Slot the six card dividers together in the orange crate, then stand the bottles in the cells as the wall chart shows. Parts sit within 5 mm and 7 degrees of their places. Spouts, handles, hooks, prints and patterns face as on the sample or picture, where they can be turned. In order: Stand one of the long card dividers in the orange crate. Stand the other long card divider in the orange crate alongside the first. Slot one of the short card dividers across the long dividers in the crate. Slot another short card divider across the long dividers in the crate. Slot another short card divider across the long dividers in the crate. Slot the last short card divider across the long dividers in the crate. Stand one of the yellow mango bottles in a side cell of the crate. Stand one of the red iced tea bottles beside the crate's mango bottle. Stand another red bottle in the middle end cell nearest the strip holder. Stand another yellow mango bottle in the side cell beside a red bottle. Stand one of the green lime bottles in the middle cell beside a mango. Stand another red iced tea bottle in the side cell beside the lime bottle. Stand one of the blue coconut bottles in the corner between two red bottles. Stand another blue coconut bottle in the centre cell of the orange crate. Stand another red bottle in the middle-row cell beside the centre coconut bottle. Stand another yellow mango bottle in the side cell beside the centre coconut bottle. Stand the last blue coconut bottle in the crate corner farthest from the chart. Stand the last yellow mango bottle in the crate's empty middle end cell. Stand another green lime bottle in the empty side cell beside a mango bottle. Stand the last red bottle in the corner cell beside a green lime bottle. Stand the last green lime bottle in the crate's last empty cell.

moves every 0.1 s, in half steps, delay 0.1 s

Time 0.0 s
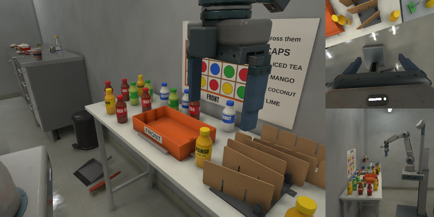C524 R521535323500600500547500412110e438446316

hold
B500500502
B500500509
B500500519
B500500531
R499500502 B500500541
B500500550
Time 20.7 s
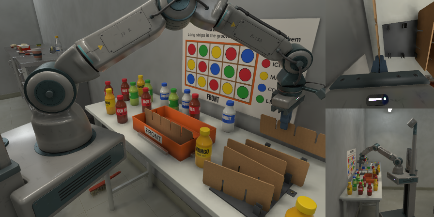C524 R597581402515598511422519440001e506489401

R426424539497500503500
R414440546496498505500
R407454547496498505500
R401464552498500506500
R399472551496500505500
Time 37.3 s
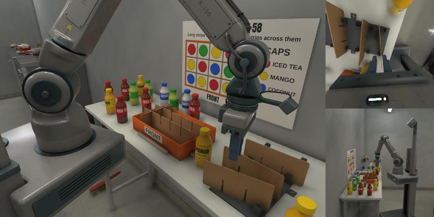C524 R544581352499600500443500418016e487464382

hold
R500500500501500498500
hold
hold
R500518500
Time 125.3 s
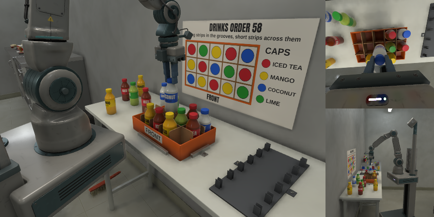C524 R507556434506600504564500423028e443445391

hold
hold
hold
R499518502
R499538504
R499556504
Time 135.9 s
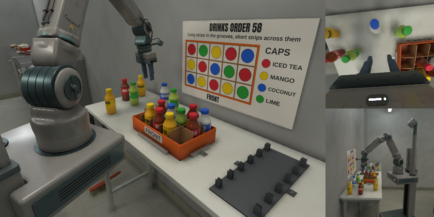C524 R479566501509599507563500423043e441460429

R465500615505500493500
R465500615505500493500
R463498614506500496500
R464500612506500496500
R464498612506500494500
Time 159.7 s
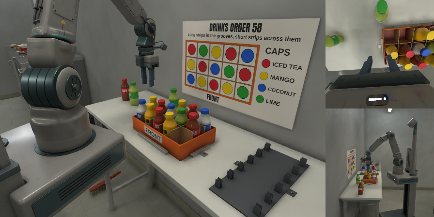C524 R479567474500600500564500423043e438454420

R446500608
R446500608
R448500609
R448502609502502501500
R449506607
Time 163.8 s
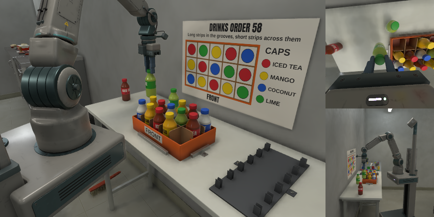C524 R487556482501600500564500423028e441454419

R569478414
R567480414
R565486415
R561496420
R546514444
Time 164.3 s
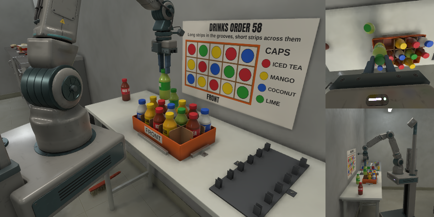C524 R503552460501600500564499423028e445450409

R526528469
R510524491
hold
hold
hold
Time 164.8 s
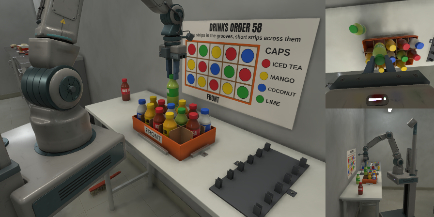C524 R509556454501600500564499423028e447451410

hold
R498516499
R497536501
R497556501
R499562502
R500564500
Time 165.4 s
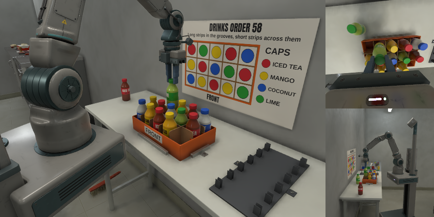C524 R508564455501600500564499423028e450453414

R500564500
R500556500
R500548500e515518529
R501534498e511514523
R500524500500500500515e507512515
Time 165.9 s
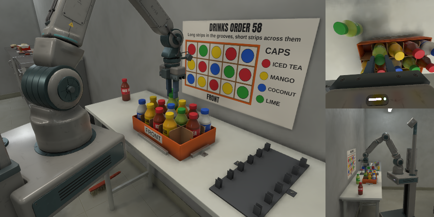C524 R508578455501600500564499423028e454458422

R500512500
hold
hold
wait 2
R500474500
R496450505
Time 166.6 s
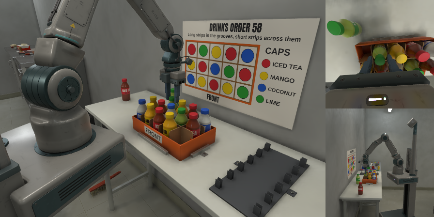C524 R508579455501600499564499423043e454458422

R480432527
R458436551
R441456577
R430480588
R426496595
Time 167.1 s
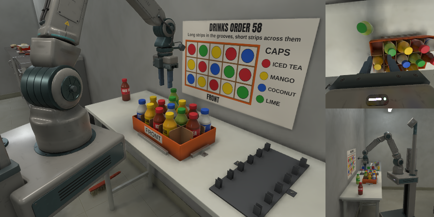C524 R498567468501600500564499423043e445455420

R424500598
R423500596
R424500594
R425500596
R425500596501500503500
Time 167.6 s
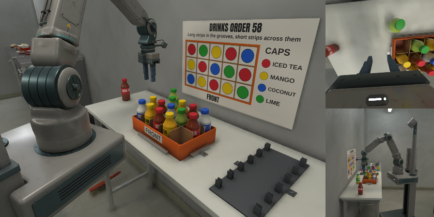C524 R478567492501600499564499423043e438459430

R425500596e467530550
R426500595
R425500596
R425500596
R425500596
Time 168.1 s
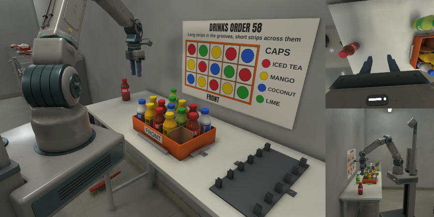C524 R460567516500600499564500423043e431468442

R426500595
R428506593
R433514586
R450530563
R472538537
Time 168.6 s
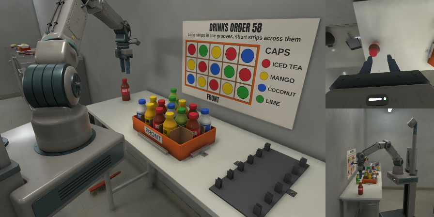C524 R442570537499600499564500423043e425483455

R492528512
hold
hold
R500498500
hold
R502508501501502498500
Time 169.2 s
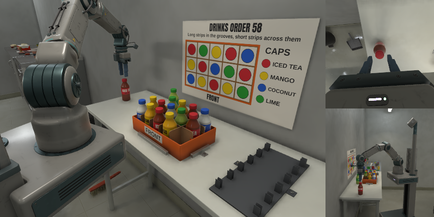C524 R441573539499600500564500423043e425485457

R502520501
R502532501
R500534500
R500530500
R500522500
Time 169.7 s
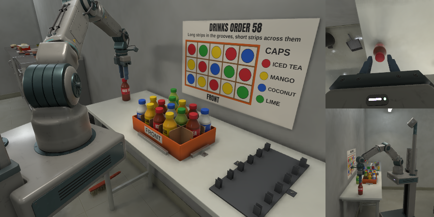C524 R441579539500600500563500422043e424488459

R500514500
hold
hold
R500498500500500500481
hold
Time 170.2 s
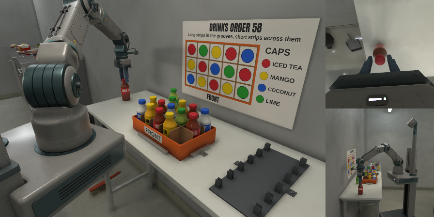C524 R441582539500600500563500422040e424489459

hold
hold
R501496498
R501476496
R507452492
R523430472
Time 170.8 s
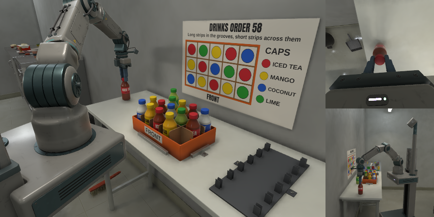C524 R441577538500600500563500422028e425486458

R542426447
R559440424
R568458412
R571472409
R572474407e519446441
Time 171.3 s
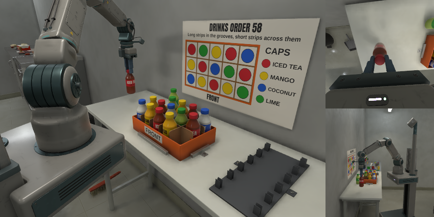C524 R456564521500600500563500422028e430470444

R572476407
R572476407
R574474407
R574474405
R572474407
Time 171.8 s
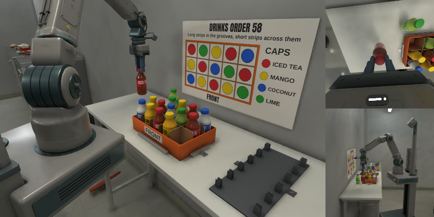C524 R474558498500600500563500422028e435459429

R571476409
R571476409
R572476407
R571480409
R567490414
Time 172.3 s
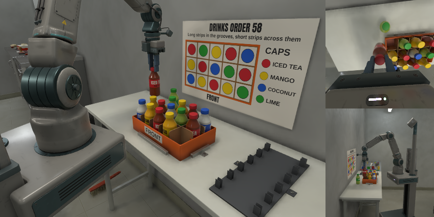C524 R492552475500600500563500422028e441452416

R550510437
R528526463
R511524487500500500500
hold
hold
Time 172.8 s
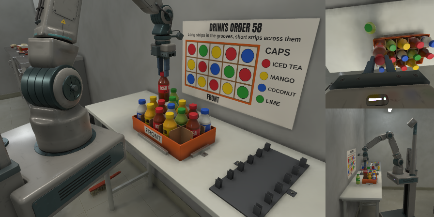C524 R499556466500600500563500422028e444452414

hold
hold
R500500500
R500504500
R500518500
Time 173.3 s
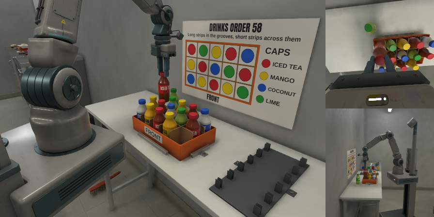C524 R499556466500600500563500422028e444452414

R499536502
R499554502
R499562502
R500566500
R501562498
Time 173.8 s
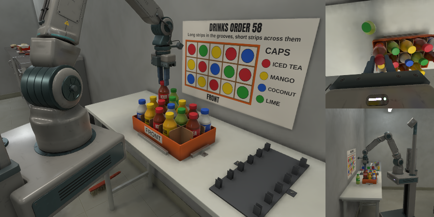C524 R499569466500600500563500422028e447455420

R500556500e511520534
R498548499
R500536500
R500524500500500500515
R501512498
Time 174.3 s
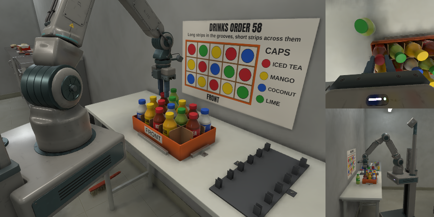C524 R499580466500600500563500422034e450459426

hold
R500500500
hold
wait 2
R500482500
R501460503
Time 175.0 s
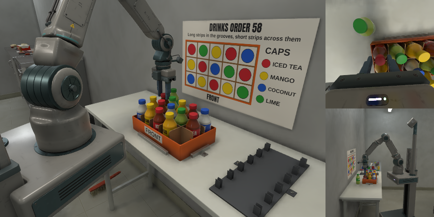C524 R499581466500600500563500422043e449459426

R508438513
R517434529
R531450556
R541474574
R545502582
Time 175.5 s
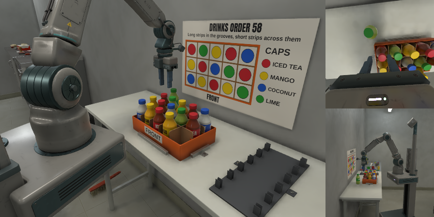C524 R503567474500600500563500422043e449460427

R541518574
R527530550
R514532526500500500500
R506522508
R501508503
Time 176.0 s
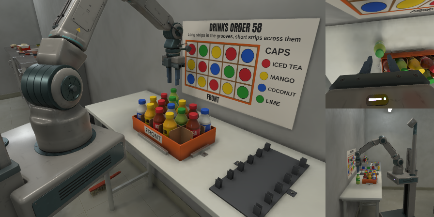C524 R510573487500600500563500422043e455468436

hold
hold
R501514498500498500500
R501528498
R501536498
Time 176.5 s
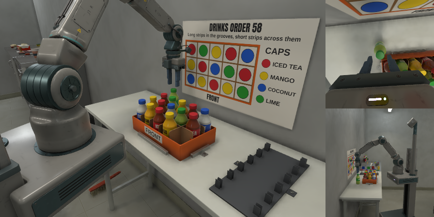C524 R510575487500600500564500423043e455469437

R500530500
R500524500
R500518500
R500510500
hold
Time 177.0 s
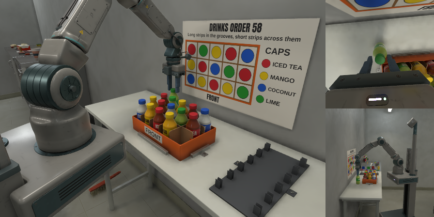C524 R510581487500600500564500423043e457471439

hold
R500500500500500500481
hold
hold
hold
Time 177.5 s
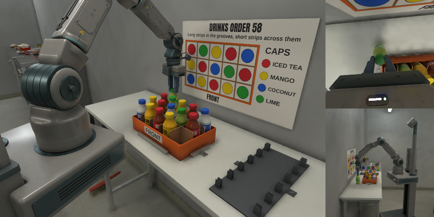C524 R510582487500600500564500423028e457471439

R501486498
R501462498
R499428496
R500402487
R501388475
R501386462
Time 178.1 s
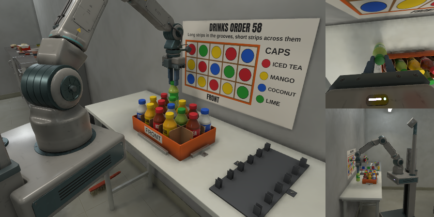C524 R510567485500600500564500423028e453464431

R501394445e472452437
R500404428e472454430
R502420411e474456425
R504434400
R506450389
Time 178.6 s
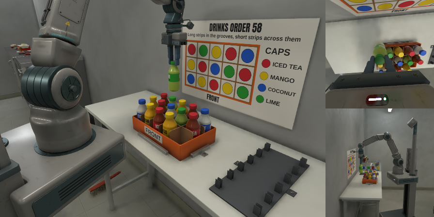C524 R511543469500600500564500423028e447452414

R503462386
R502472382
R503482380
R503488378
R503490380
